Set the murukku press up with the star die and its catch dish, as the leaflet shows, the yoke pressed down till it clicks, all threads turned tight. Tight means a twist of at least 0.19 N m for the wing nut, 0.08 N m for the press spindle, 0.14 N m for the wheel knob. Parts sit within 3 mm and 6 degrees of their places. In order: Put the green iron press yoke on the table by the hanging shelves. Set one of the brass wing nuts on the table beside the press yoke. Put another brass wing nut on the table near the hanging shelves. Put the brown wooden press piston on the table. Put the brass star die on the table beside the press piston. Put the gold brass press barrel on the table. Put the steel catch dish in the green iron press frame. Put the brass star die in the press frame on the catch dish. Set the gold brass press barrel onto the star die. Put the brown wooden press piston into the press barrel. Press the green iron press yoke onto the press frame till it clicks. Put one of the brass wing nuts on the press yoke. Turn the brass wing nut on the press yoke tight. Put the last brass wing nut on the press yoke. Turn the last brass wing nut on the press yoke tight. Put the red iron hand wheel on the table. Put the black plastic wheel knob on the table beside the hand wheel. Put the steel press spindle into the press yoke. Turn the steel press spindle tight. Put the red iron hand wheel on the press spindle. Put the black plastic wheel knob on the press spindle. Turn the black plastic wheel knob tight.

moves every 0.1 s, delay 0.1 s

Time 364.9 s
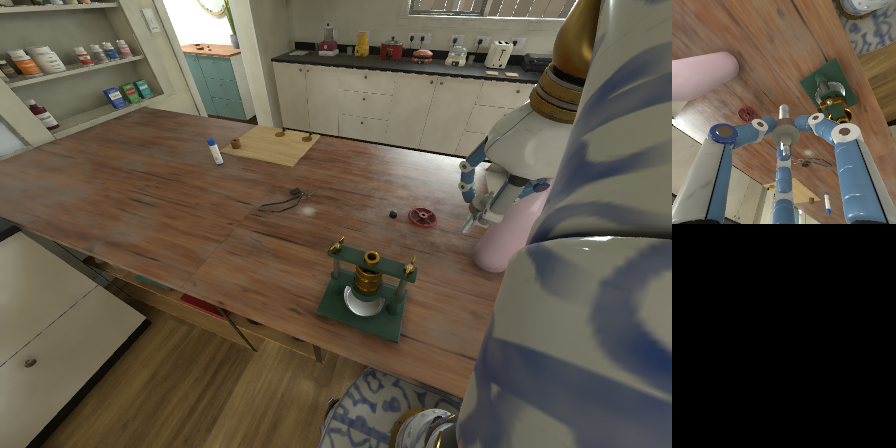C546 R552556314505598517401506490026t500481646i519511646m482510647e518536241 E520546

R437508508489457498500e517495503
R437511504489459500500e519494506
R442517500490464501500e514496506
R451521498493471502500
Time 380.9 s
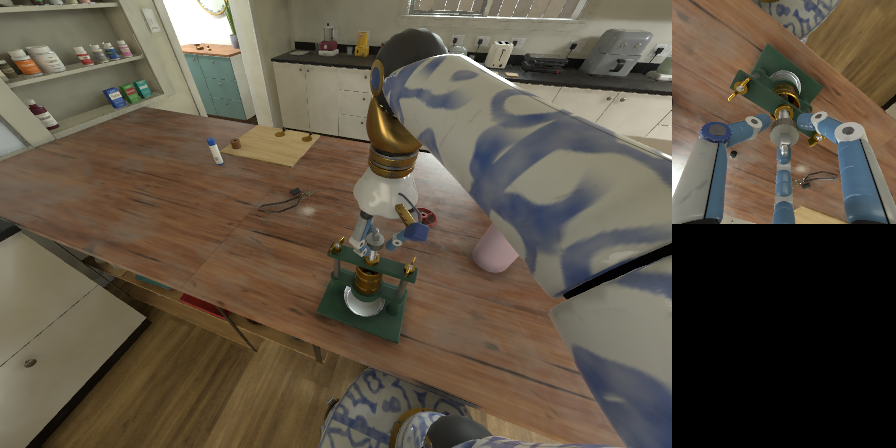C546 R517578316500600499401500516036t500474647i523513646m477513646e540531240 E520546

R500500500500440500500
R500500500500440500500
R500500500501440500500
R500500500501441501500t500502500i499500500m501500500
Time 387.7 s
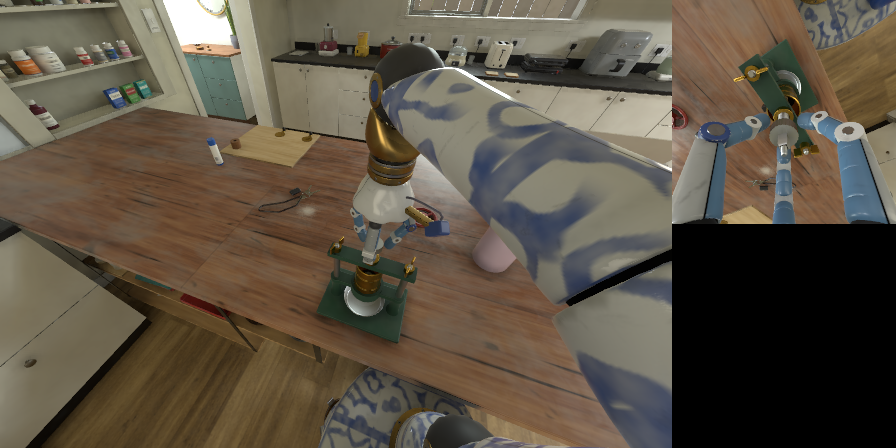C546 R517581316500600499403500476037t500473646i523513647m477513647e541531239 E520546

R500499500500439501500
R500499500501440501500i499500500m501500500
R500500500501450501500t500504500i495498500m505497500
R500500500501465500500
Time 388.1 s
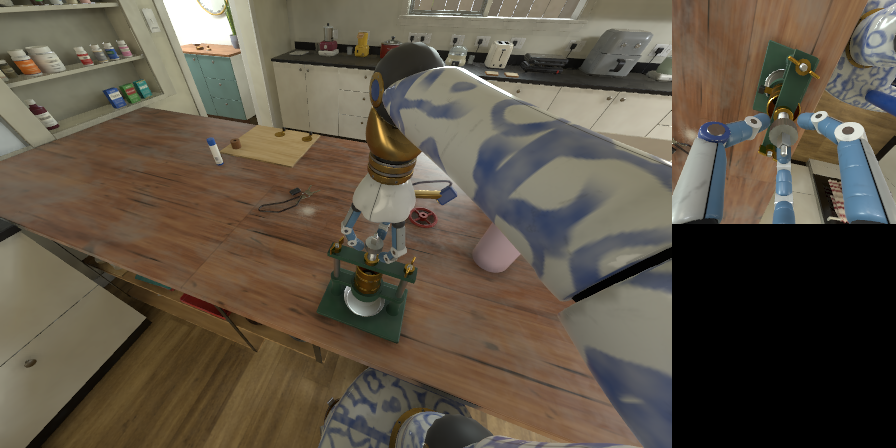C546 R517581316500600499456499410036t500474646i523513647m478513647e542531240 E520546

R500500500500481500500t500504500i496498500m505497500
Rt500505500i496497500m501500499
Rt500504499i494496498m508497497
R500500500500500500500t500512495i485491492m518491491
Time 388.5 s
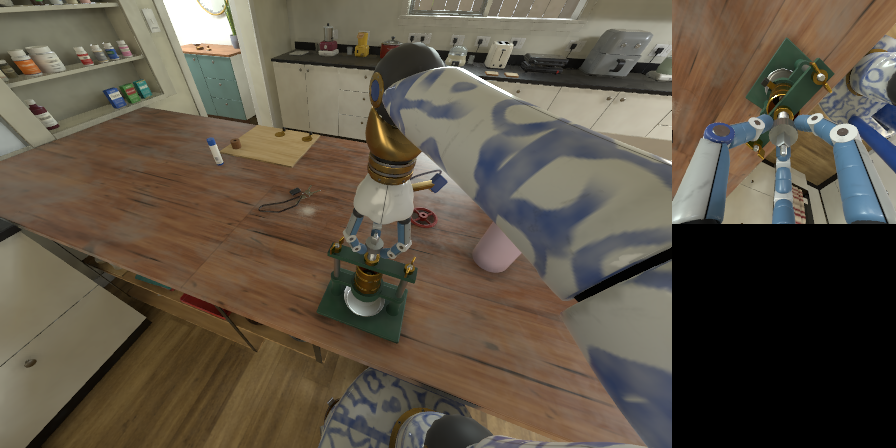C546 R517581316500600499479499402028t500478647i518511647m480510647e542531240 E520546

Rt500518491i478486486m526486485
Rt500514493i482489489m521489489
R501499499500508500500m520490489
R501499499500520500500
R500500500500534499500
R500500500500548499500t500516492i480489488m522489487
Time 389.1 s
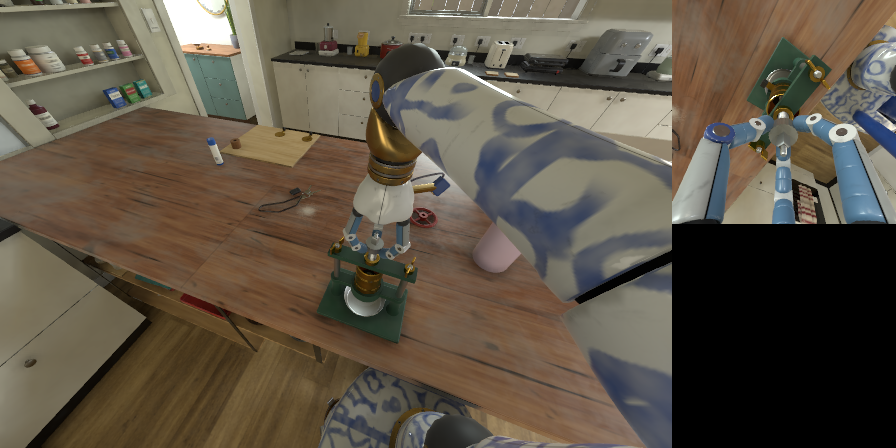C546 R517581316500600499467499406026t500478646i518510646m482510647e542531240 E520546

R500500500499555500500t500518491i477487486m525487485
R501500500499558500500t500520490i475486484m526486483e494501498
R501500500499558499500
R500500500499558499500
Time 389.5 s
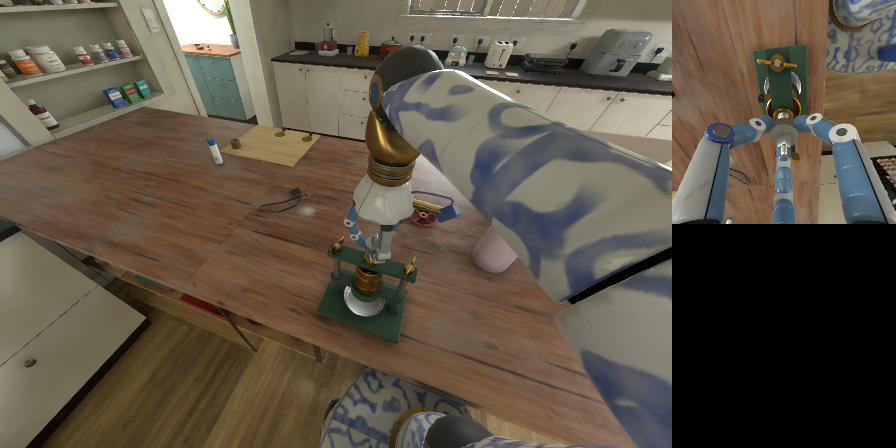C546 R517581316500600499407499463026t500479646i518510646m482510646e540532239 E520546

R500500500499558500500
R501500499500558500500
R500500499500558499500
R500500500499558499500
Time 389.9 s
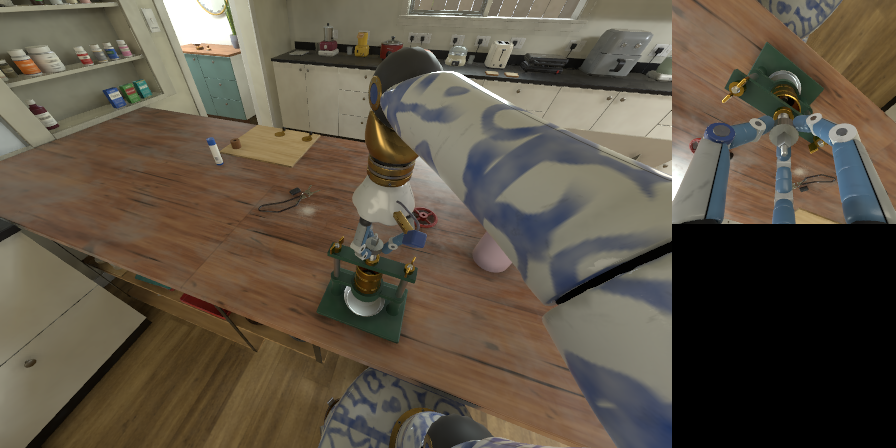C546 R517582316500600499406500535026t500479646i518510646m482510646e539532239 E520546

R500500500499558500500
R500500500499558500500
R500500500500558500500
R500500500500558499500
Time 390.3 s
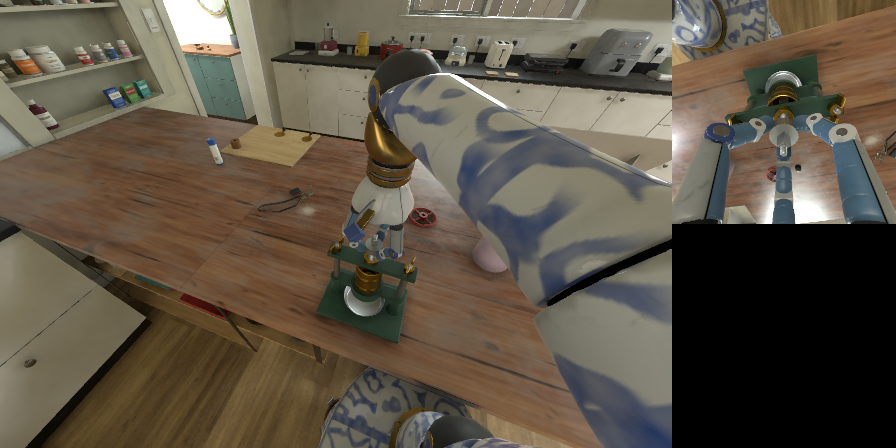C546 R517582316500600499464501593026t500479646i518510646m482510646e538532239 E520546

R500500500499557499500
R500500500499558500500i474486483m525486484
R500500500500557500500
R500500500500558500500e490501497
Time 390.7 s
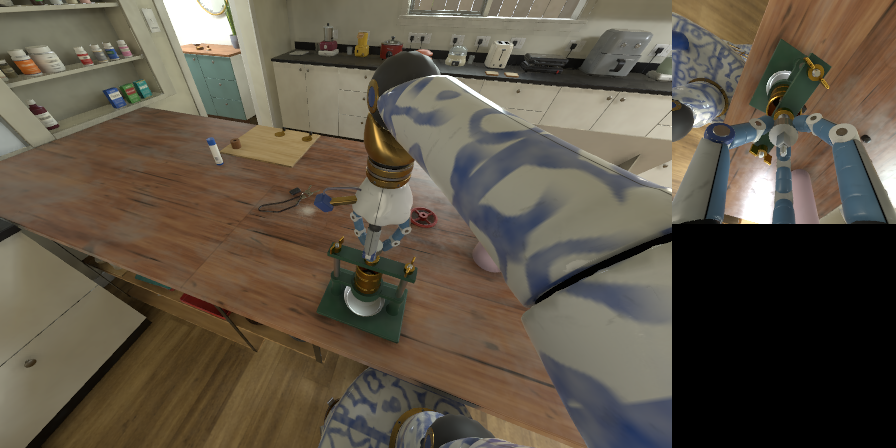C546 R517582316500600498545501589026t500479646i518510646m482510646e536532238 E520546

R500500500500558500500
R500500500499558499500
R500500500499558500500
R500500500500558500500
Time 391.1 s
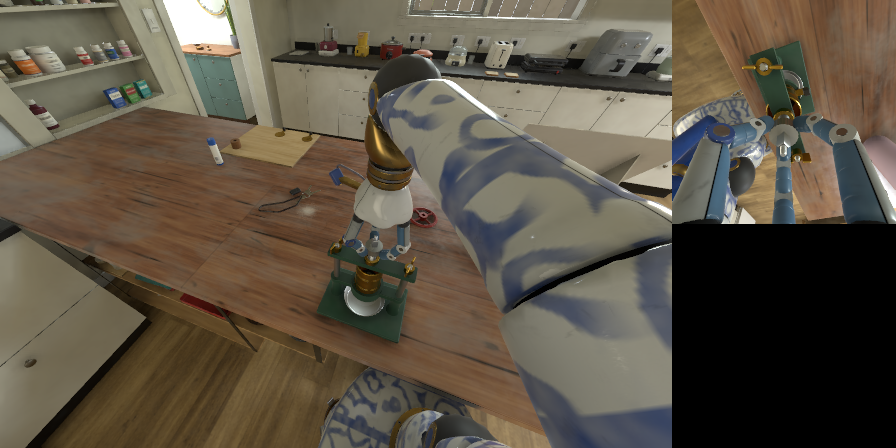C546 R517583316500600499596500526026t500479646i518510646m482510646e533532238 E520546

R500500500500558499500
R500500500499557499500t500519490i476487485m525487485
R500500500500552500500t500509496i487493494m513493494
R500500500500543500500t500499500i499500500m500499500
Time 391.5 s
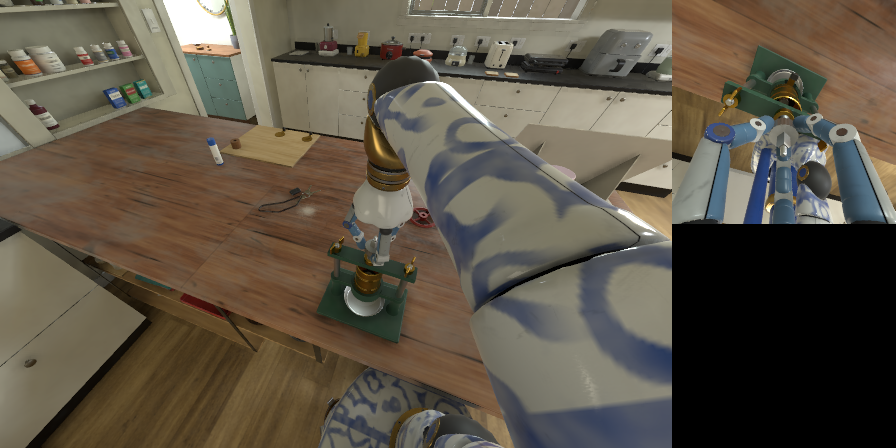C546 R517583316500600498578499438026t500479646i518510646m482510646e527533237 E520546

R500500500500529500500i501500500m499500500
R500500500500513500500t500499500i501501500m499501500
R500500500500503500500t500498500i501501500m499501500
Rt500498500i501501500m498501500
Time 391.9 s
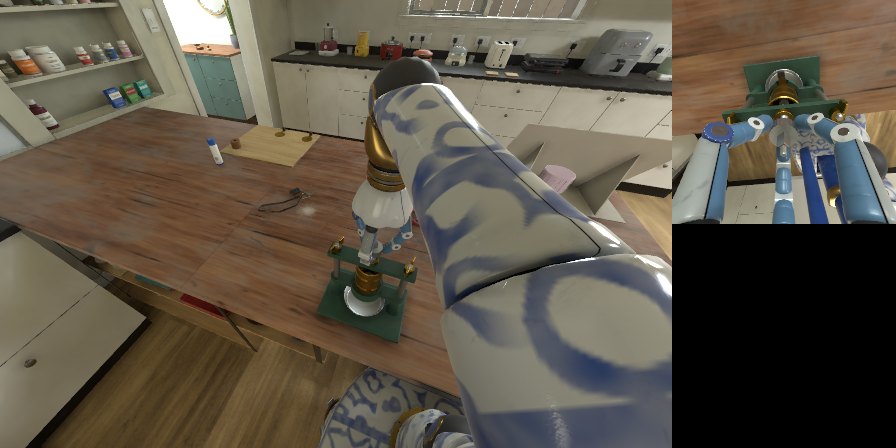C546 R517583316500600499552499415030t500477646i520511647m480511647e525534236 E520546

Ri501501499
R500500500500496500500t500500499m499500499
R500500500500489500500t500499500i502501500m499501500
R501499500500475500500m499501500
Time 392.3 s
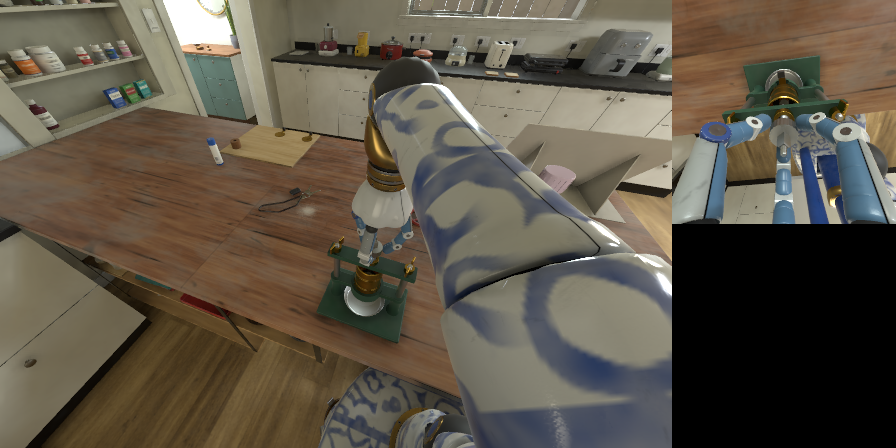C546 R517583316500600499556499417033t500475646i521512646m479512646e525534236 E520546

R501499500501458500500
R500500500501448501500m499501500
R500500500500444501500
R500500500500444500500
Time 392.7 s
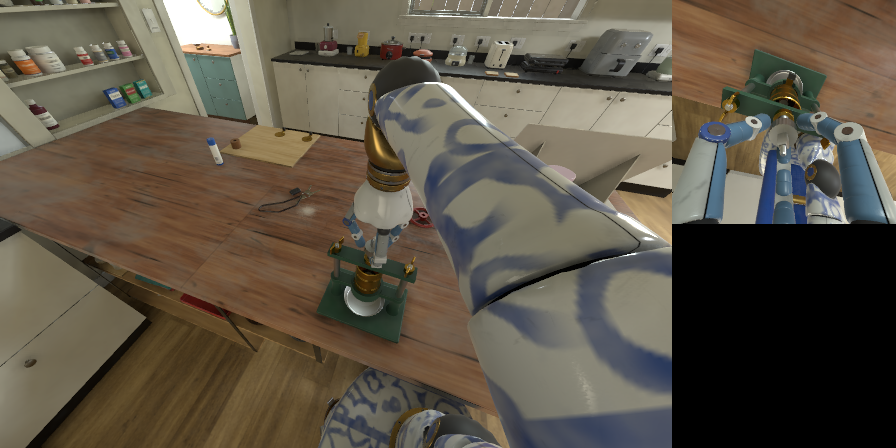C546 R517583316500600499589500455036t500474646i522513646m478513647e529533237 E520546

R500500500500444500500
R500500500500444500500
R501500500500444501500
R500499500501445501500
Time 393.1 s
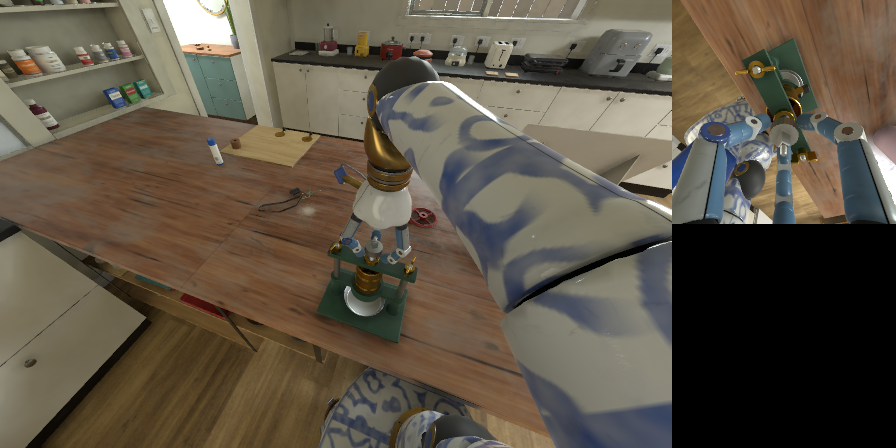C546 R517583316500600499594500535036t500474646i522513646m477513647e534532238 E520546

R500499500501445501500
R500500500500444500500
R500500500500444500500
R500500500500444500500
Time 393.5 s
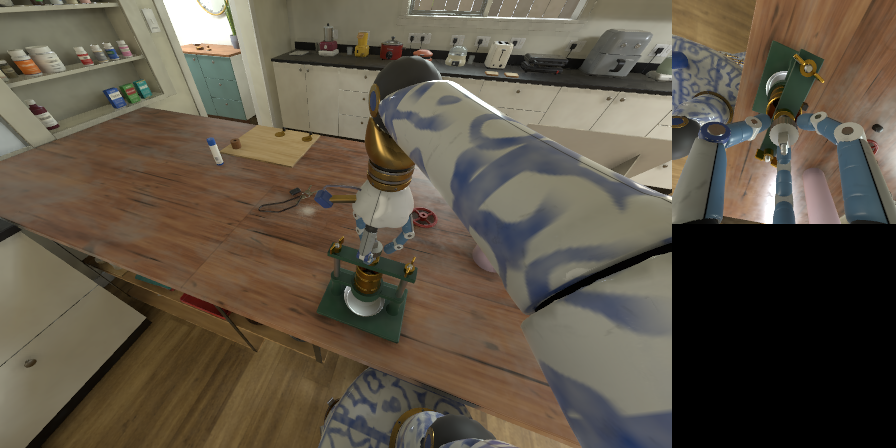C546 R517583316500600499531501595036t500474646i522513646m477513647e537532238 E520546

R500500500500444501500
R500500500500444501500
R500500500501444500500
R500500500501444500500
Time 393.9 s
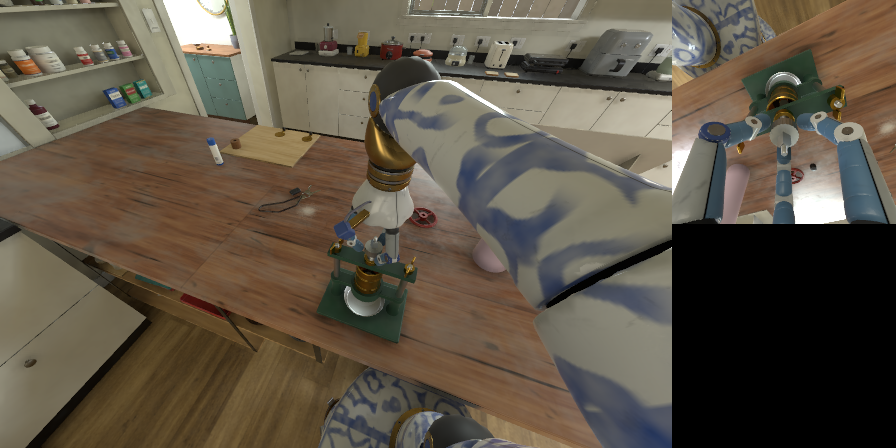C546 R517583316500600498461501592036t500474646i522513646m477513647e538532239 E520546

R500499500500445500500
R500499500500444500500
R500500500500444501500
R501500500500444501500
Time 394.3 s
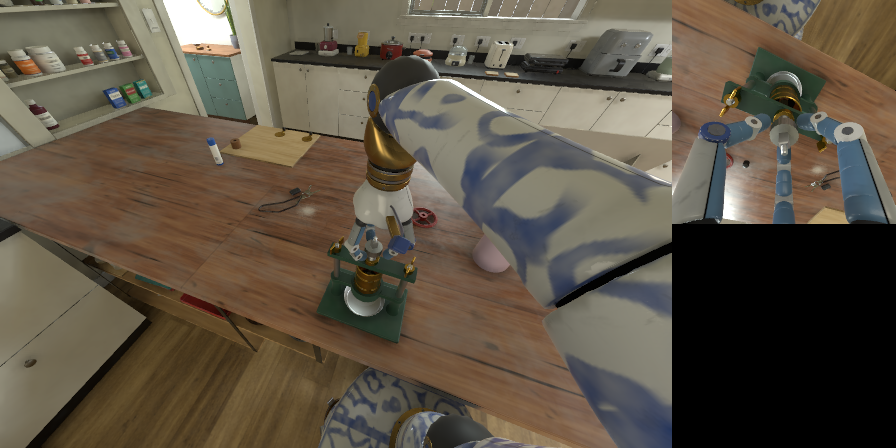C546 R517583316500600499403500525036t500474646i522513646m477513647e540531239 E520546

R501500500501444500500
R500500499501444500500
R500500499501444500500
R500500500500444501500
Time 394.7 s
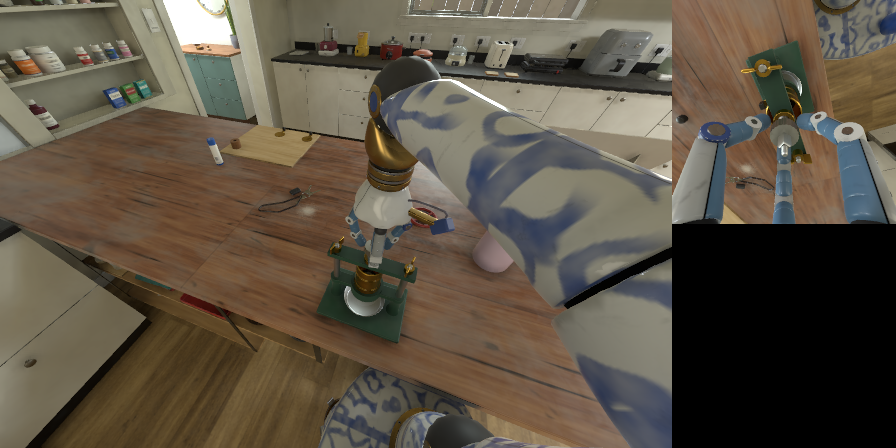C546 R517583316500600499415499447036t500474646i522513646m477513647e542531239 E520546

R500500500500444501500
R500500500501453500500t500504500i496498500m504498500
R500499500501467500500
R500499500500482500500t500504500i496498500m504498500
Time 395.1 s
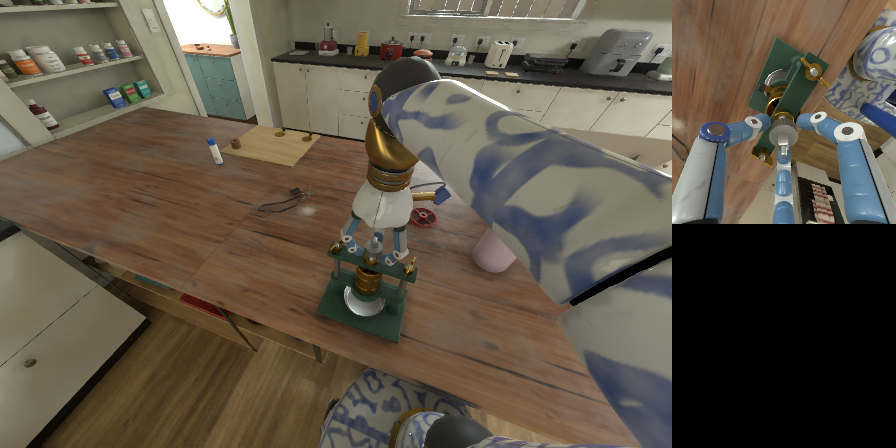C546 R517584316500600499467499406035t500475646i522513646m478513647e542531240 E520546

Rt500499500i496498500m504497500
Rt500501499i499499499m502499499
R500500500500500500500t500509496i489493494m512493494
Rt500518492i480488487m521488487
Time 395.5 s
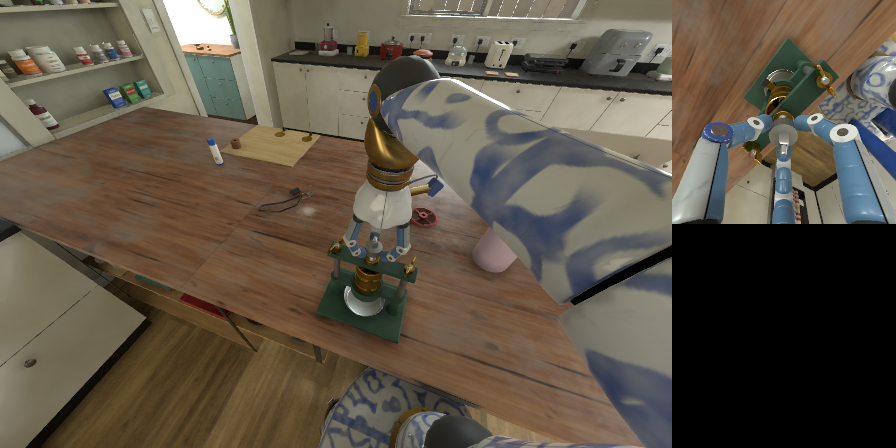C546 R517583316500600498482499402029t500476646i519511647m480511647e543531240 E520546

Rt500521490i475485484m526486484
R500499500500508500500
R500499500500520500500
R500500500500535500500
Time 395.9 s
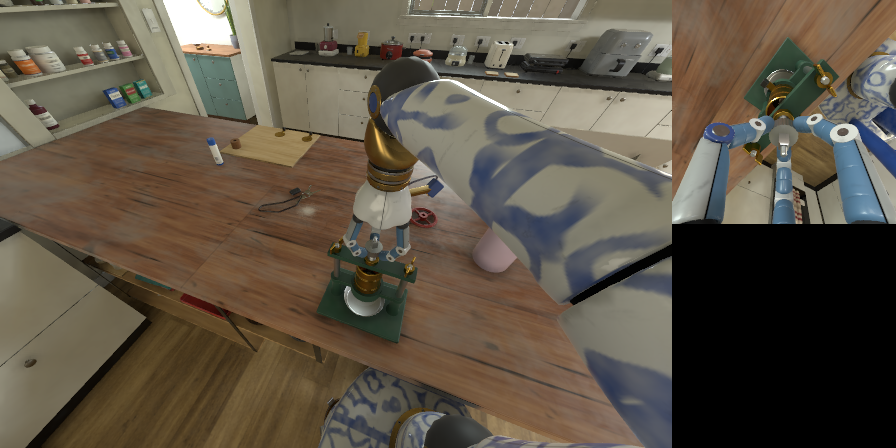C546 R517584316500600498479498402026t500479645i518510645m482511646e543531240 E520546

R500500500500547500500
R500500500499555499500
R500500500499558499500e494500499
R500500500499558500500
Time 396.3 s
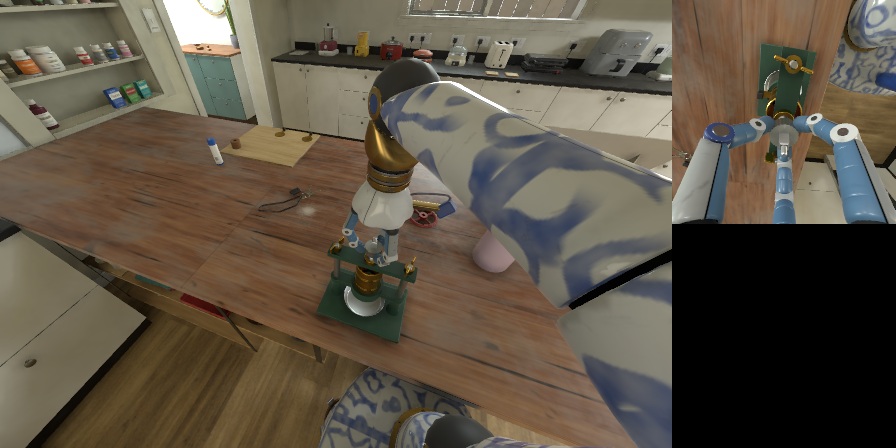C546 R517584316500600499425499434026t500479645i518510645m482511646e542531240 E520546

R500500500500558500500
R500500500499557500500
R500500500499559499500
R500500501499559499500m523485485
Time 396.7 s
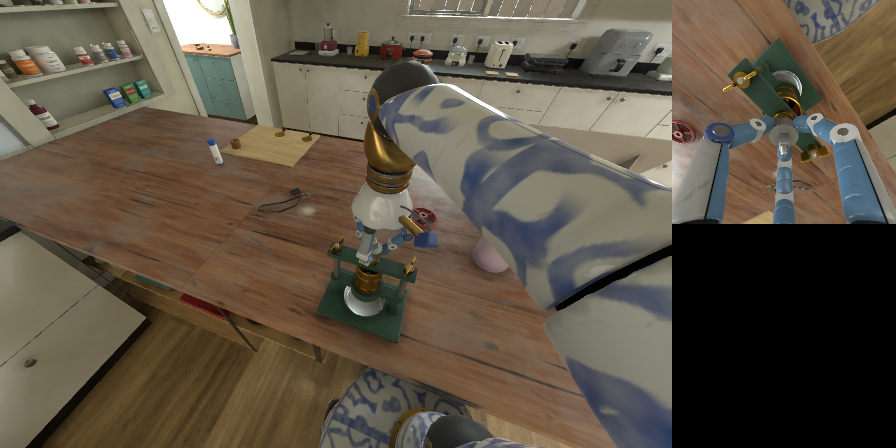C546 R517584316500600499401500512026t500479645i518510645m483511646e540532239 E520546

R500500500500558500500
R501500500500558500500
R501500500499558500500
R500500501499558500500
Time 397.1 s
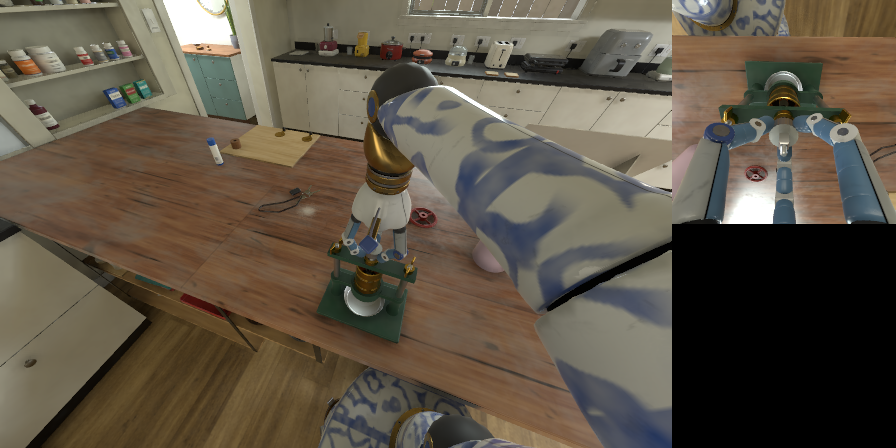C546 R517585316500600499444501583026t500479645i518510646m483511646e539532238 E520546

R501500500500558499500
R501500500500558499500
R501500500500558500500
R501500500500558500500
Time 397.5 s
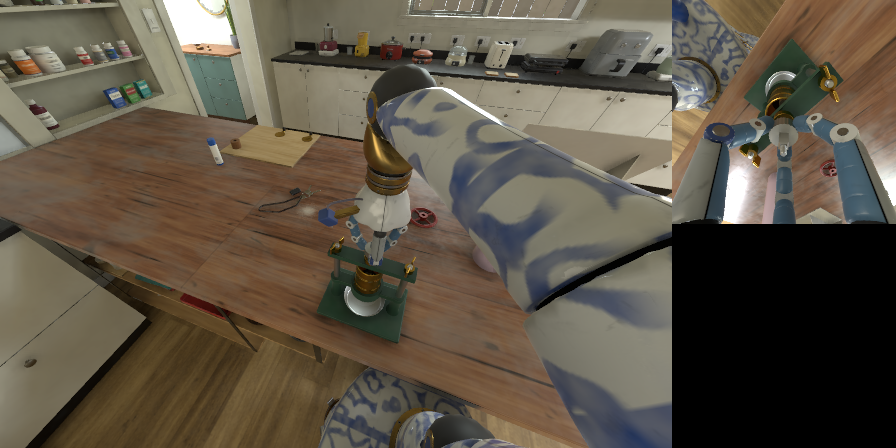C546 R517585316500600499534501594026t500479646i518510645m483511646e536532238 E520546

R500500500499558500500e491501499
R501500500499558500500
R501500500500559499500
R500500500500558499500
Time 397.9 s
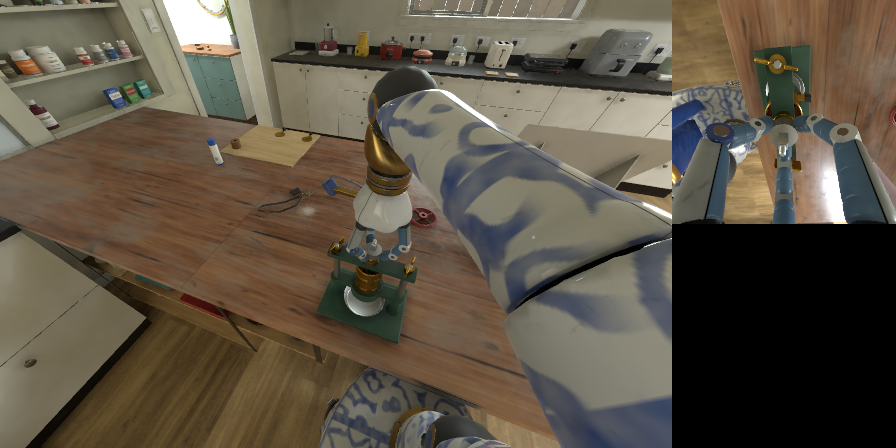C546 R518586316500600499593501537026t500479646i518510645m483510646e533532237 E520546

R500500500500558500500
R500500500500558500500
R500500500499559499500t500519491i476487486m522485486
R500500500499552500500t500509496i488493494m511492494
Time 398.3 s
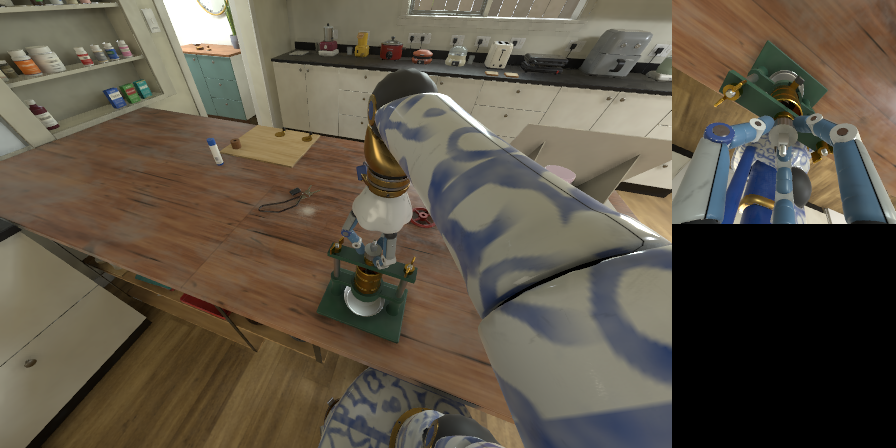C546 R517586316500600499594500465026t500479646i518510645m482511646e530533236 E520546

R500500500500544500500t500499500i500499500m500499500
R500500500500528500500i501500500m500501500
R500500500500513500500t500499500i501501500m499501500
Rt500499500i501501500m499501500
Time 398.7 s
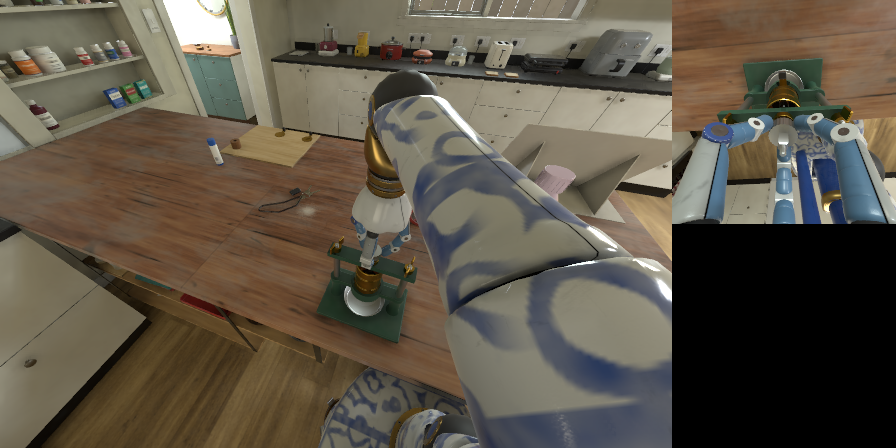C546 R518586316500600499555499417029t500477646i519511646m481511646e525534236 E520546

hold
Rt500499500
R500500500500496500500
R500500500500489500500t500500499
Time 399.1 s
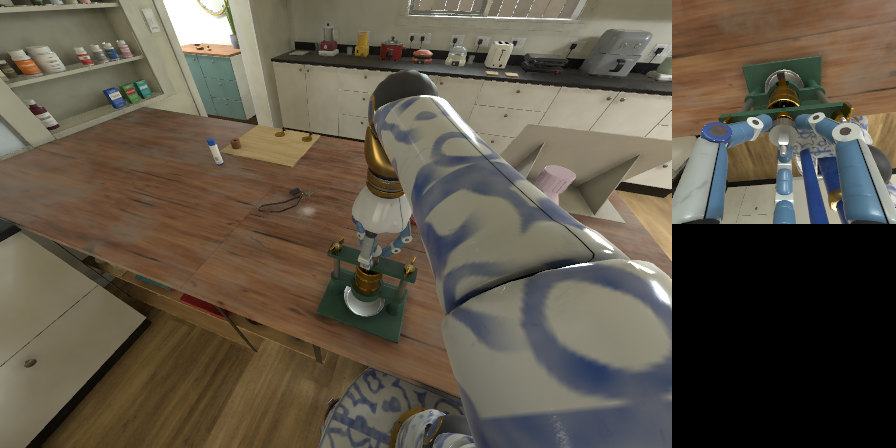C546 R517586316500600499553499415032t500476646i520512646m480513646e525534236 E520546

R500500500500474500500t500501500
R501499500500455500500
R501499501500444500500
R500500501500440501500
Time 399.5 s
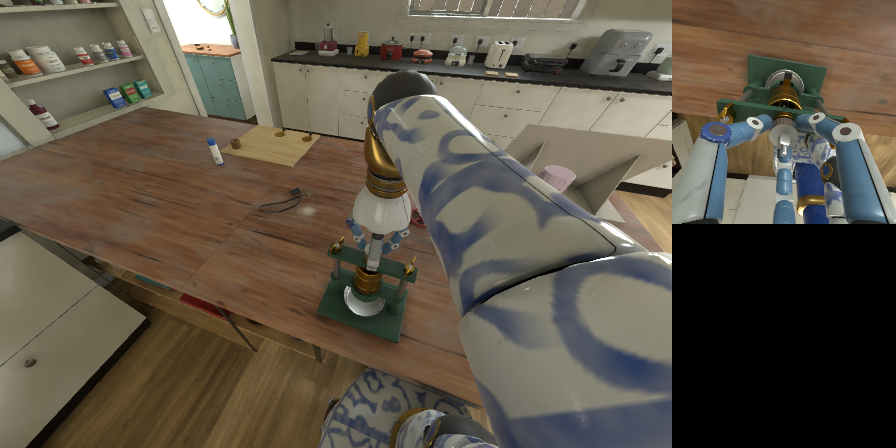C546 R518586316500600499586499449032t500476646i520512646m480512646e530533237 E520546

R500500500501440501500
R500500500501440501500m500500499
R500500500501439500500
R500500500500439500500
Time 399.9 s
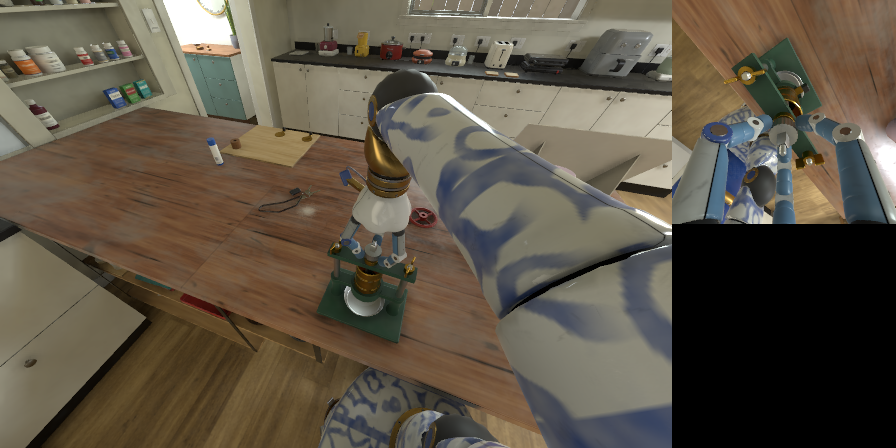C546 R517586316500600499597501523032t500476646i520512646m480512646e533532237 E520546

R500500500500440500500
R500500500500440501500
R500500500500439501500
R500499500501439501500
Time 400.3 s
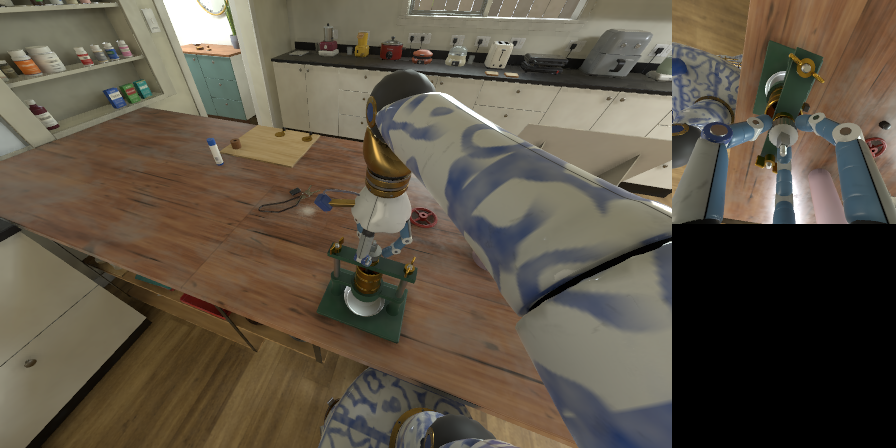C546 R517586316500600499545501590032t500476646i520512646m480512645e537532238 E520546

R500499500501440500500
R501500500500439500500
R501500500500439500500
R500500500500440501500
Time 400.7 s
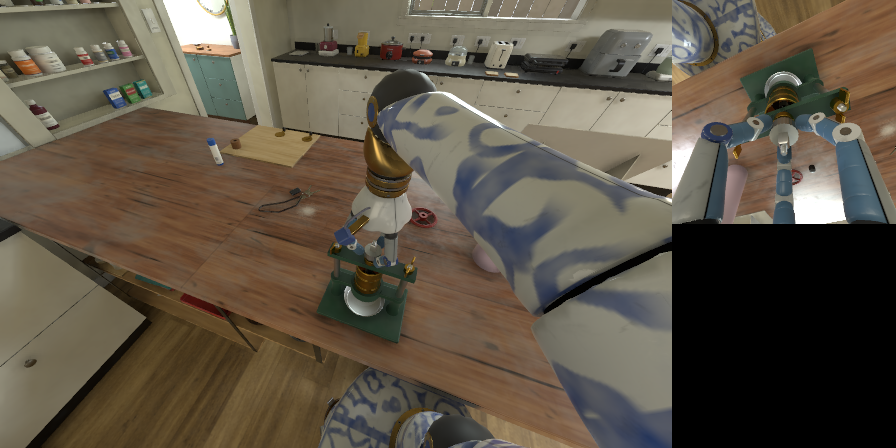C546 R517586316500600499449501586032t500476646i520512646m480512645e539532239 E520546

R500500499501440501500i500499499
R500500500501439500500
R500500500501439500500
R500499500500439500500
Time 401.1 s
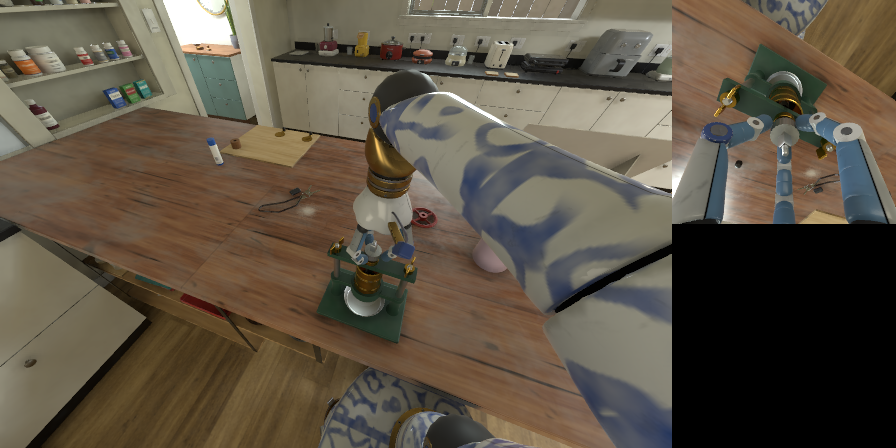C546 R517586316500600499404500527032t500476646i521512646m480512645e540532239 E520546

R500500500500440500500
R500500500501439500500
R500500500501439501500
R500499500500440501500t500499500i502502501m498501501
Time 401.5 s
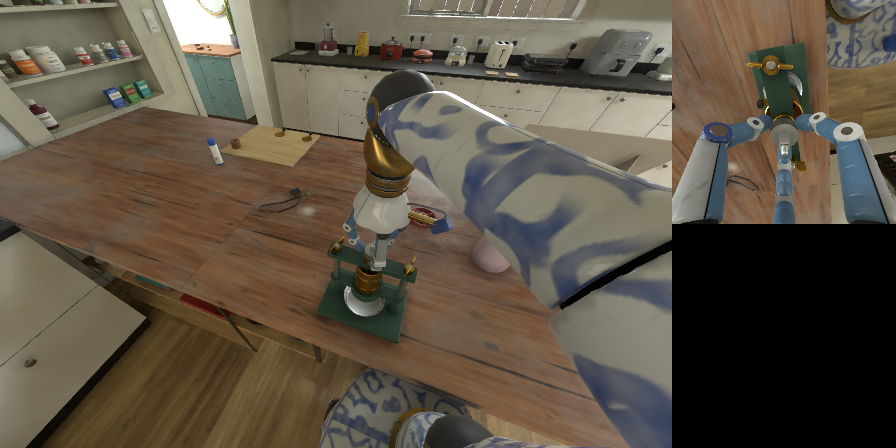C546 R517586316500600499418499442032t500476646i521512645m480512645e542531239 E520546

R500500500500449500500t500504500m502498501
R501500500501466500500
R500500499501481500500
Rt500501500m501500500
